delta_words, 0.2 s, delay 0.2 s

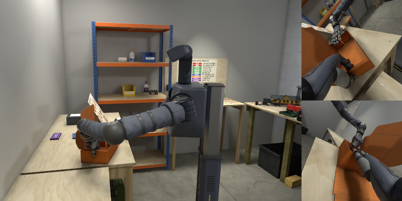R -263 598 1422, -8 84 -54, -27 -54 -80, 28, tips 52 105 74, 27 143 97, 4 153 102, -17 145 98, -40 122 85. L -309 555 1178, -1 100 -6, -10 -6 -99, 3, tips 16 -37 122, 22 -55 123, 6 -55 122, -10 -43 56, -22 -42 51. Base. Camera 607, 0 20 98, 100 -1 0

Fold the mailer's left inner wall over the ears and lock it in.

R right 1 down 17 away 2 tipaway 1 tipright 2 open 3t499497504i500500500m500500500r500500500l500494507 L left 2 tipaway 10 tipright 2 close 3t505468483i498513493m499511494r500501501l500500500
